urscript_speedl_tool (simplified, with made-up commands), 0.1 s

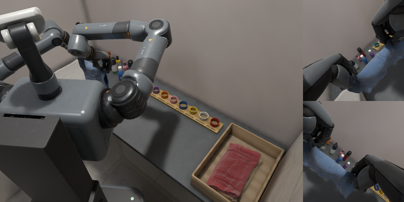R -273 698 894, 0 100 -2, 61 1 79, 0, tips 17 44 121, 25 60 125, 6 61 124, -13 54 121. L -395 701 1007, -1 100 -2, -75 -2 -66, 0, tips 18 -45 121, 25 -61 125, 6 -60 124, -13 -54 121. Base. Camera 933, -3 72 69, 100 4 0

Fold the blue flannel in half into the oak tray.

right: speedl(in_tool([-0.005, -0.008, -0.076, 0.00, 0.00, 0.00]), a=5)
right: rq_move(255)
right: set_thumb([0.000, 0.000, 0.000])
right: set_index([0.000, 0.000, 0.000])
right: set_middle([0.000, 0.000, 0.000])
right: set_ring([0.000, 0.000, 0.000])
left: speedl(in_tool([0.009, -0.001, -0.073, 0.00, 0.00, 0.00]), a=5)
left: rq_move(255)
left: set_thumb([0.000, 0.000, 0.000])
left: set_index([0.000, 0.000, 0.000])
left: set_middle([0.000, 0.000, 0.000])
left: set_ring([0.000, 0.000, 0.000])
set_base([0.000, 0.000, 0.00])
